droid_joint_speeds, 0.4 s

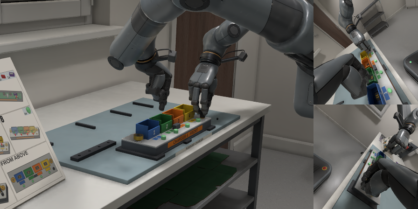R joints 108 75 -115 130 126 -28 -41, 433 -85 72, -1 0 -100, 3 100 0, 5, tips 16 36 122, 24 56 124, 6 60 124, -14 43 56. L joints 110 78 -127 110 -28 39 103, 477 119 121, 0 0 -100, -9 100 0, 0, tips 24 -44 81, 23 -47 124, 6 -44 75, -13 -40 67. Torso joints 518. Base. Camera -139 1297 476, 45 -85 -26, -88 -48 4

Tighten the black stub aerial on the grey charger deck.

[-0.29, -0.09, 0.41, -0.27, 0.35, -0.52, -0.74, 0.91, -0.011, -0.072, 0.032, 0.003, 0.035, 0.014, 0.000, 0.040, 0.018, 0.000, 0.000, 0.000, 0.00, 0.00, 0.00, -0.01, 0.00, 0.01, 0.00, 1.00, 0.000, 0.000, 0.000, 0.000, 0.000, 0.000, 0.000, 0.000, 0.000, 0.000, 0.000, 0.000, -0.002, 0.000, 0.000, 0.000]
